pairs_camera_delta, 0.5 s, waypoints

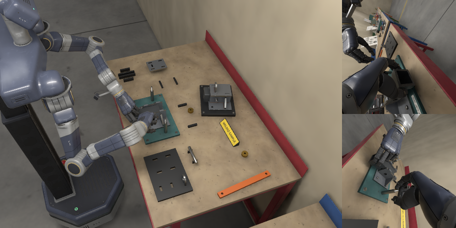R -82 58 1346, 48 34 81, -13 -88 45, 19, tips 15 30 124, 24 64 125, 6 64 125, -10 40 66, -22 39 60. L -185 11 1490, 45 46 77, -32 -72 62, 57, tips 15 -11 125, 24 -82 126, 6 -83 125, -10 -41 66, -21 -40 59. Base. Camera 1197, 0 -65 -76

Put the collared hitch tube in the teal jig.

R: position x=+0 y=+0 z=+0 thumb thumb_x=+0 thumb_y=+0 thumb_z=+0 index index_x=+0 index_y=+0 index_z=+0 middle middle_x=+0 middle_y=+0 middle_z=+0 ring ring_x=+0 ring_y=+0 ring_z=+0 little little_x=+1 little_y=+0 little_z=-1 | L: position x=+6 y=-2 z=+1 rotation rx=+0.0 ry=+0.1 rz=+0.0 grip=-18 thumb thumb_x=+1 thumb_y=-23 thumb_z=-3 index index_x=-1 index_y=+14 index_z=-1 middle middle_x=+0 middle_y=+14 middle_z=-2 ring ring_x=+0 ring_y=+0 ring_z=-6 little little_x=+1 little_y=-1 little_z=-5 | base forward=+0 left=+0 turn_left=+0.0
